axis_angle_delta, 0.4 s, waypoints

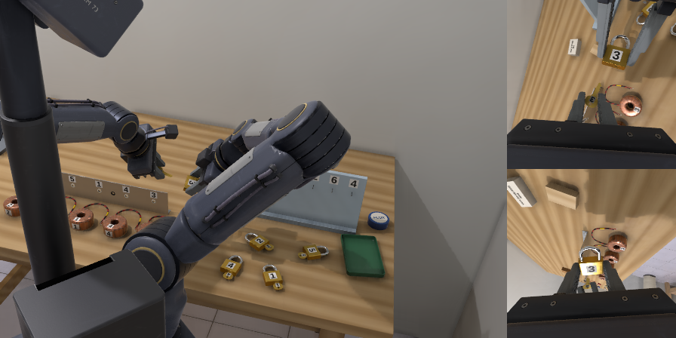R 312 -424 158, 62 25 -75, -67 67 -33, 39. L 380 -370 175, 24 -54 -81, -73 45 -51, 21. Camera -566 123 865, 65 -54 -54, -60 -80 7

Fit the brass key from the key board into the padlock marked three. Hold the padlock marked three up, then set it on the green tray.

right position: 2.1 0.8 0.6; rotation: 0.22 -0.38 -0.90 5.0; gripper: 2.9
left position: -0.4 0.4 -0.1; rotation: -0.12 0.73 0.67 6.3; gripper: 0.0
